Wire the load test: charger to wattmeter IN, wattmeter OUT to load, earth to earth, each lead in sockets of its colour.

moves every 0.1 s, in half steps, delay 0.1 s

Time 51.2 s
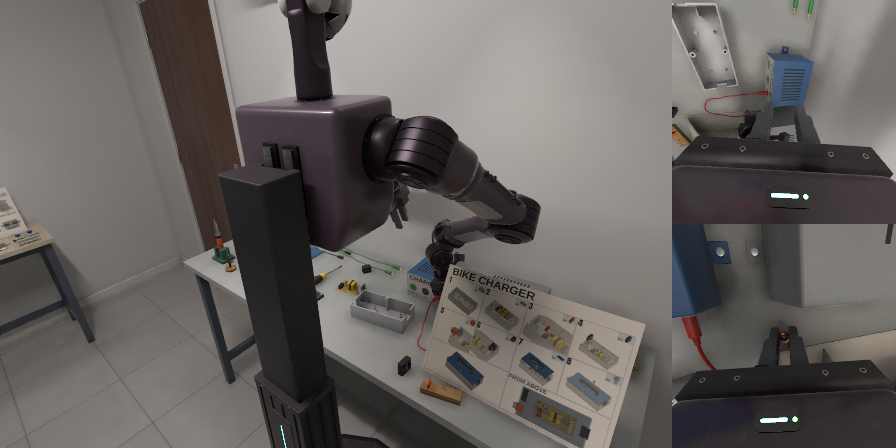C524 R578695486530595496572474435011e585590429 L541630521529594519561467572028e466547554

R462490517512498510500
R478494510508500507500
hold
hold
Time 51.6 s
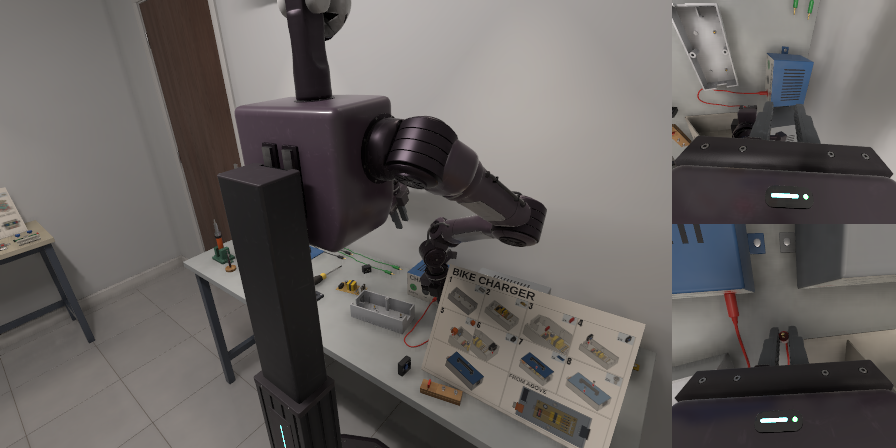C524 R569693490523597505574486434011e586590427 L541630521529594518561467572028e466547553

hold
hold
hold
R500500497
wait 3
R498514496
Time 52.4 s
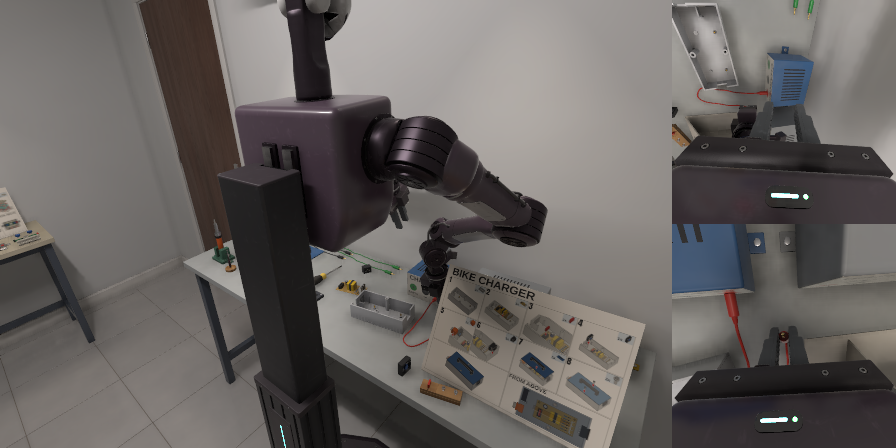C524 R569693490523597505574486434011e586590427 L541630521529594518561467572028e466547553

R498530496
R499530502
R505522507
R506520508
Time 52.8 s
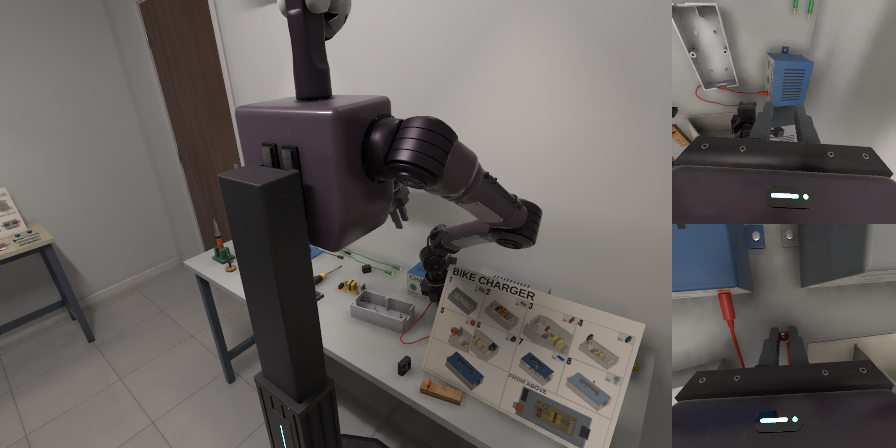C524 R570699490523597505574486434011e584591428 L541630521529594519561467572028e466547553

R508520509
R508518509
R509522508503500500514
R506520505
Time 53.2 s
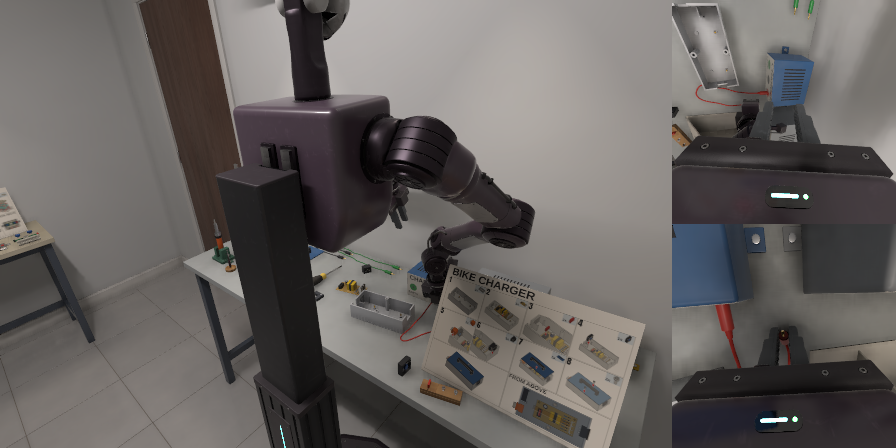C524 R571701492523597504574485434012e582592430 L540630521529594519561467572028e466547553

hold
hold
hold
hold
